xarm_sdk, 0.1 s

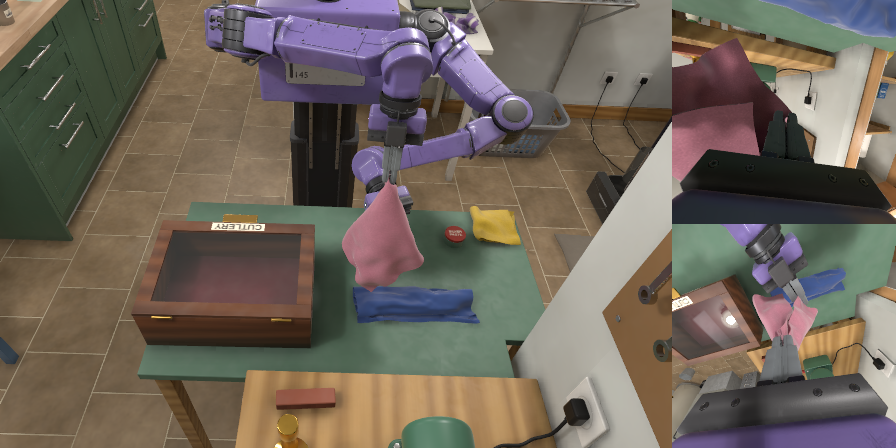R 541 126 360, 19 -1 -98, 12 99 1, 3. L 555 175 182, 93 30 -23, -29 96 7, 6. Base. Camera 1200 9 931, -68 2 -73, -1 100 4
right.set_servo_cartesian([541.3, 126.3, 359.7, 179.4, 10.9, 173.1])
right.set_gripper_position(25)
left.set_servo_cartesian([554.8, 175.4, 182.0, 162.2, 76.0, 179.4])
left.set_gripper_position(58)
base.move(0.0, 0.0, 0.0)

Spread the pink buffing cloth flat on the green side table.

right.set_servo_cartesian([543.2, 124.3, 356.4, 182.2, 12.1, 180.9])
right.set_gripper_position(35)
left.set_servo_cartesian([555.7, 189.3, 186.9, 146.8, 71.0, 159.1])
left.set_gripper_position(59)
